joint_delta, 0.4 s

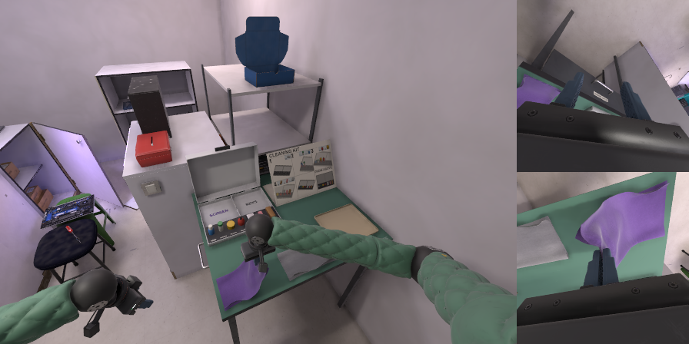R joints 37 39 -67 124 46 -97 60, 544 -81 135, 7 2 -100, -21 98 0, 3. L joints 23 71 -60 136 40 -66 23, 486 304 141, 28 -12 -95, 67 73 11, 60. Torso joints 931. Base. Head -10 37. Camera 146 -12 854, 78 -14 -61, -17 -98 0

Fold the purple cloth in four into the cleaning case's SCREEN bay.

R542477532548534430534497 B500500500
